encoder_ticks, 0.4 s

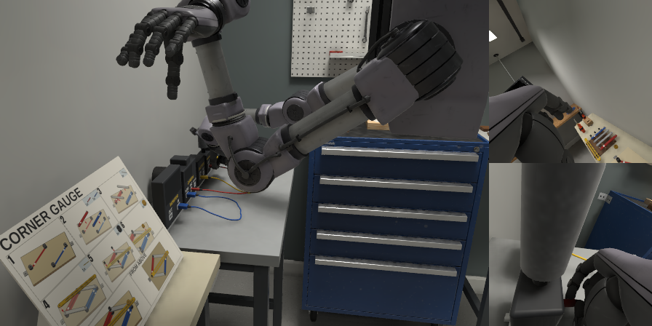R joints 51 13 34 150 77 -70, 658 -434 41, 29 -7 -95, -32 -95 -2, 0, tips 6 45 104, 21 53 109, 5 45 63, -12 43 56, -28 40 51. L joints 48 -5 117 -81 -107 19, 405 405 495, 12 51 -85, -6 -85 -52, 96, tips 15 12 123, 26 -105 124, 5 -106 125, -16 -106 122, -40 -102 103. Torso joints 527. Base. Camera 90 943 571, 29 -90 -32, -95 -31 0
2623,2197,2436,3750,2924,1251,0,6,45,104,21,53,109,5,45,63,-12,43,56,-28,40,51,2593,1996,3385,1128,835,2268,96,15,12,123,26,-105,124,5,-106,125,-16,-106,122,-40,-102,103,527,0,0,2048

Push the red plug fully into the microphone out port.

2638,2193,2416,3748,2908,1249,0,20,64,90,19,26,87,5,45,64,-12,43,56,-27,40,52,2597,1999,3378,1131,835,2272,96,15,12,123,26,-105,124,5,-106,125,-16,-106,122,-40,-102,103,526,0,0,2048
